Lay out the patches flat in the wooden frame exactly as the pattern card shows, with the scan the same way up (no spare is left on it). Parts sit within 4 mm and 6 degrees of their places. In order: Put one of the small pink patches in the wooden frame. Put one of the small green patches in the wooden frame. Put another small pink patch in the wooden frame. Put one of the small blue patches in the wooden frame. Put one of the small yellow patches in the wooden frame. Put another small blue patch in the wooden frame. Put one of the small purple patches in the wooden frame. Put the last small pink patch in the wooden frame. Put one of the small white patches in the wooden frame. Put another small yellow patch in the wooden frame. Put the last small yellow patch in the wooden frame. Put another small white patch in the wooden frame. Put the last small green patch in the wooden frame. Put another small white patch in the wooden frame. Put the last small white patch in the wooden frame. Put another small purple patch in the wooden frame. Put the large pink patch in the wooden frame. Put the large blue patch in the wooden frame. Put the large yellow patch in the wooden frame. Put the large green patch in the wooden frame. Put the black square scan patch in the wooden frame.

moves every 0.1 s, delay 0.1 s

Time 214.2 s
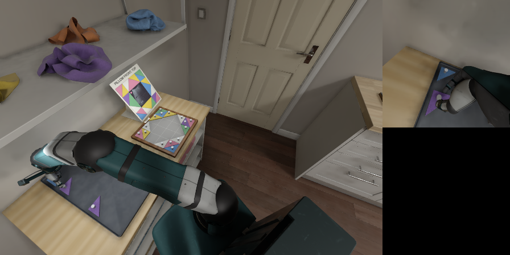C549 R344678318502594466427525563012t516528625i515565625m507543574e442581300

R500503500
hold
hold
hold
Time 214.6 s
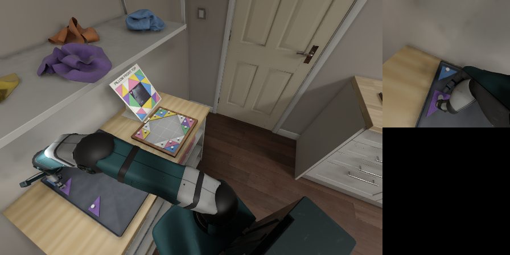C549 R344680318502594466427524563012t516528625i515565625m507543574e441582300

R501505500
R500510500
R500513501
R500511501t499506500i500495500
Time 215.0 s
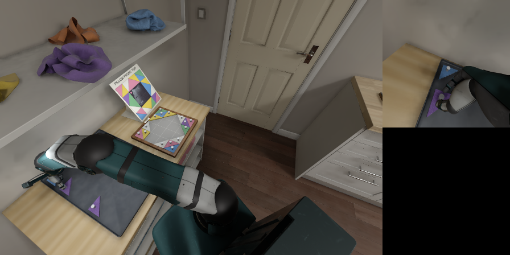C549 R344683318502594466427524563012t516528625i515565625m507543574e441583300

R501508500
R500504500t499506500i500494500
Rt500506500i500494500
Rt501503500i501494500
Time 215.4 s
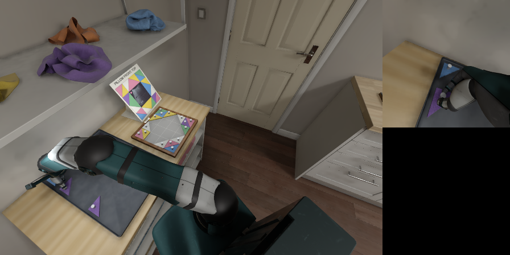C549 R344686318502594466427524563004t515533625i515560626m507543574e440585301

Rt501504499i501497499
Rm500500498
hold
Rm500500497
